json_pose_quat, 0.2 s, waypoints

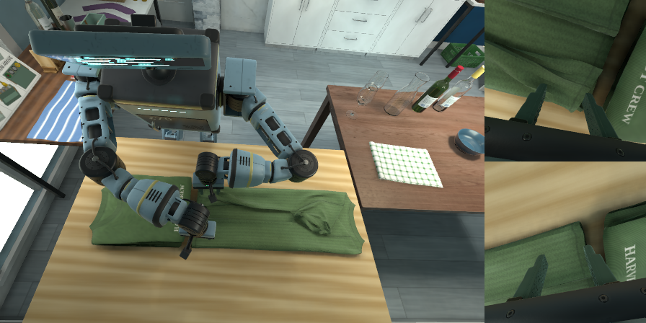R 510 144 61, 0 1 -100, -5 -100 -1, 54. L 335 159 61, -1 0 -100, 6 -100 0, 54. Base. Camera 692 227 890, -52 6 -85, -3 100 9
{"right": {"position": [0.510, 0.144, 0.061], "rotation": [0.005, -1.000, 0.027, 0.001], "gripper": 0.054}, "left": {"position": [0.335, 0.159, 0.061], "rotation": [0.001, -1.000, -0.028, 0.004], "gripper": 0.054}, "base": [0.000, 0.000, 0.000]}

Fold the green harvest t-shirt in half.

{"right": {"position": [0.509, 0.152, 0.055], "rotation": [0.005, -1.000, 0.000, 0.001]}, "left": {"position": [0.329, 0.147, 0.053], "rotation": [0.001, -1.000, -0.006, 0.004]}, "base": [-0.001, 0.000, 0.000]}
